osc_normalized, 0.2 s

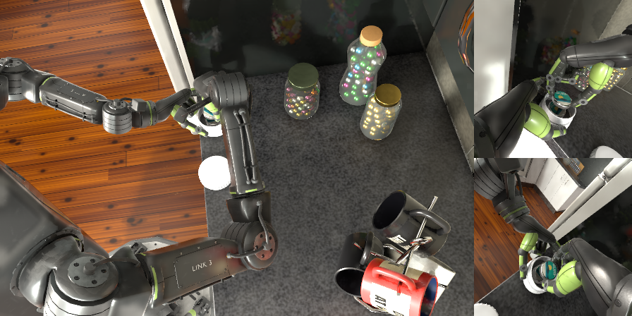R 496 -34 63, 1 2 -100, 38 93 2, 26, tips 15 17 124, 15 70 125, 7 45 62, -11 43 56, -22 42 51. L 486 -29 23, 26 -81 -53, -96 -26 -8, 92, tips 16 -8 125, 25 -134 107, 6 -95 125, -10 -41 58, -21 -40 53. Camera 145 -502 942, 29 34 -90, 62 -78 -9

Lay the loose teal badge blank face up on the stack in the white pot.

[0.000, 0.000, -0.033, 0.000, 0.000, 0.000, 0.78, 0.000, 0.000, 0.000, 0.000, 0.000, 0.000, 0.000, 0.000, 0.000, 0.000, 0.000, 0.000, 0.000, 0.000, 0.000, 0.000, 0.000, 0.000, 0.000, 0.000, 0.000, -0.60, 0.000, 0.000, 0.000, 0.000, 0.000, 0.000, 0.000, 0.000, 0.000, 0.000, 0.000, 0.000, 0.000, 0.000, 0.000]
